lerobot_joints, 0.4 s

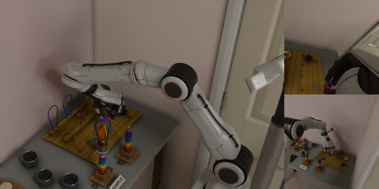R joints -5 35 78 -66 114 98, 627 -75 120, 0 -2 -100, -58 -81 2, 18, tips 22 48 177, 33 86 178, 9 87 178, -14 58 85, -30 58 76. Torso joints 510. Base. Camera -148 1135 1395, 36 -69 -63, -86 -50 6
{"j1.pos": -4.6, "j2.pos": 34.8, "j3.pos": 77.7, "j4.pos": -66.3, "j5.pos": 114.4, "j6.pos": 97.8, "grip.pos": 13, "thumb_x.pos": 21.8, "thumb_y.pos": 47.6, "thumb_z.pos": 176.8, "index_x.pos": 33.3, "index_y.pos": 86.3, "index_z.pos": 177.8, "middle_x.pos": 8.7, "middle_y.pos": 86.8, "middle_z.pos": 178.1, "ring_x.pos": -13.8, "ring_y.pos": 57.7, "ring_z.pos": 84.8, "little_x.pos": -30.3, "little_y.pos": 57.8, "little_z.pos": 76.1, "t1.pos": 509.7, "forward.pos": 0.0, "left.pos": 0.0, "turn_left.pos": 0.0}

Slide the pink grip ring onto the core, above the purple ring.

{"j1.pos": -6.9, "j2.pos": 24.7, "j3.pos": 84.2, "j4.pos": -68.8, "j5.pos": 128.0, "j6.pos": 98.0, "grip.pos": 2, "thumb_x.pos": 21.9, "thumb_y.pos": 60.6, "thumb_z.pos": 172.7, "index_x.pos": 32.4, "index_y.pos": 80.6, "index_z.pos": 176.4, "middle_x.pos": 8.6, "middle_y.pos": 80.3, "middle_z.pos": 175.6, "ring_x.pos": -14.7, "ring_y.pos": 60.1, "ring_z.pos": 80.3, "little_x.pos": -30.4, "little_y.pos": 59.0, "little_z.pos": 72.1, "t1.pos": 509.7, "forward.pos": 0.0, "left.pos": 0.0, "turn_left.pos": 0.0}
